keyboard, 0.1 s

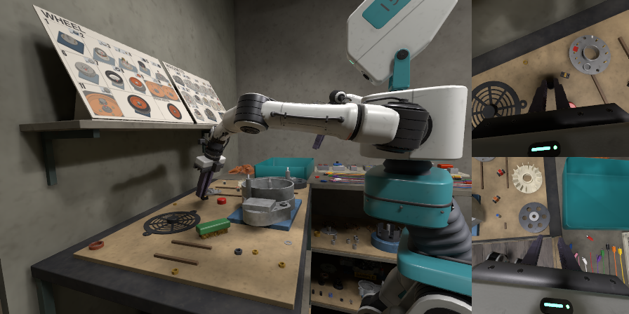R 414 89 1146, -31 93 21, 54 -1 84, 40. L -151 246 895, -33 91 24, 57 0 82, 18. Base. Camera 1153, 0 11 99, 100 3 0

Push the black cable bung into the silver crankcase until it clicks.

L> d17 r13 s6 q1 x18
